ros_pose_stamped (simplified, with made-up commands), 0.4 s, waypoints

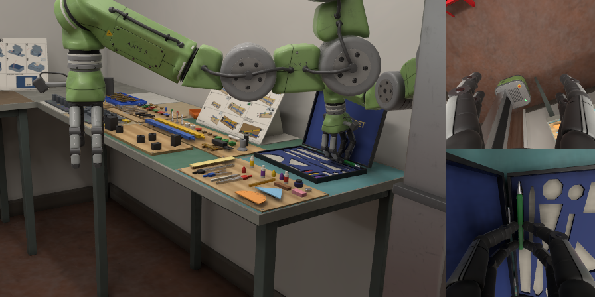R 538 -350 26, -1 -21 -98, 3 98 -21, 5, tips 18 -10 146, 18 11 146, -18 11 147, -18 -10 146. L 320 531 217, 0 0 -100, 92 -38 0, 126, tips 18 74 147, 18 -74 147, -18 -74 147, -18 74 147. Base. Camera -635 862 495, 80 -53 -26, -55 -84 3
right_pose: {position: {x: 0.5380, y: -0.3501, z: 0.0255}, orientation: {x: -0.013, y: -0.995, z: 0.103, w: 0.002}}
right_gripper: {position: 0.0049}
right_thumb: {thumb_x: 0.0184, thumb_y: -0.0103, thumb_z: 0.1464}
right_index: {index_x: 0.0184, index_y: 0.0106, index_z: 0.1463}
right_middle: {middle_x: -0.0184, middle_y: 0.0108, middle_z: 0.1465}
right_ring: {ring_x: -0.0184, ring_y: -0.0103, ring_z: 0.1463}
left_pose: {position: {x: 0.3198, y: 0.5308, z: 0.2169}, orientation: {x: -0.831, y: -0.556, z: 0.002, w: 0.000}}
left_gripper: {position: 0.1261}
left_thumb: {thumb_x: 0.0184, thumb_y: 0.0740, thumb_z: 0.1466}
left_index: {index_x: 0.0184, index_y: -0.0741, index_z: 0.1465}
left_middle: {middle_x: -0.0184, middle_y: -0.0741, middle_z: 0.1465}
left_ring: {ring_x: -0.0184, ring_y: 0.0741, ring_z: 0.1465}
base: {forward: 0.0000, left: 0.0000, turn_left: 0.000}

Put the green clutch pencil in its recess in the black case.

right_pose: {position: {x: 0.5374, y: -0.3504, z: 0.0232}, orientation: {x: -0.014, y: -0.995, z: 0.104, w: 0.001}}
right_gripper: {position: 0.0000}
right_thumb: {thumb_x: 0.0184, thumb_y: -0.0104, thumb_z: 0.1459}
right_index: {index_x: 0.0184, index_y: 0.0102, index_z: 0.1459}
right_middle: {middle_x: -0.0184, middle_y: 0.0103, middle_z: 0.1460}
right_ring: {ring_x: -0.0184, ring_y: -0.0099, ring_z: 0.1459}
left_pose: {position: {x: 0.3197, y: 0.5310, z: 0.2168}, orientation: {x: -0.831, y: -0.556, z: 0.002, w: 0.000}}
base: {forward: -0.0001, left: 0.0001, turn_left: 0.000}
